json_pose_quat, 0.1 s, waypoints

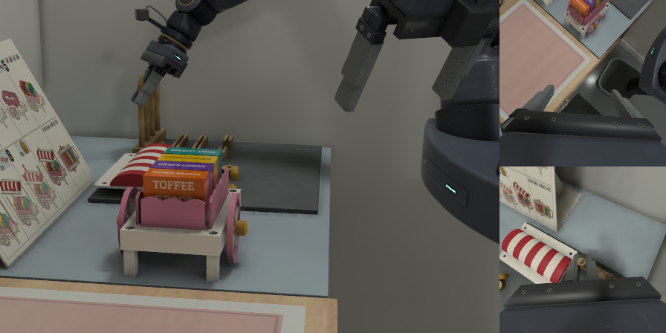R 655 -466 134, 52 24 -82, 41 -91 -1, 11. L 356 403 315, 22 -41 -89, -88 -47 0, 110. Base. Camera 546 1111 444, -7 -96 -28, -100 7 2
{"right": {"position": [0.655, -0.466, 0.134], "rotation": [0.065, -0.934, -0.197, -0.292], "gripper": 0.011}, "left": {"position": [0.356, 0.403, 0.315], "rotation": [0.123, 0.833, -0.499, 0.205], "gripper": 0.110}, "base": [0.000, 0.000, 0.000]}

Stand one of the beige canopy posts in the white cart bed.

{"right": {"position": [0.655, -0.466, 0.141], "rotation": [0.063, -0.933, -0.198, -0.293], "gripper": 0.000}, "left": {"position": [0.356, 0.404, 0.315], "rotation": [0.124, 0.837, -0.492, 0.204]}, "base": [0.000, 0.000, 0.001]}
